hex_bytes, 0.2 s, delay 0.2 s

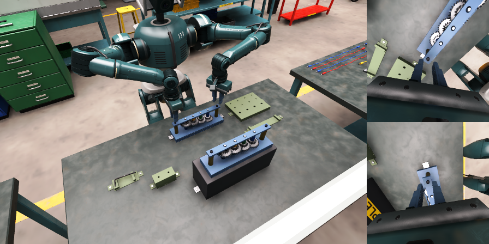R -79 644 655, -1 100 0, -43 0 90, 24. L 133 644 763, 1 100 1, -77 0 64, 24. Base. Camera 779, -4 72 69, 100 6 0

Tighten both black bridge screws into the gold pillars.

9249A47187E87F781EC9365C91E71F800800800C90800800800
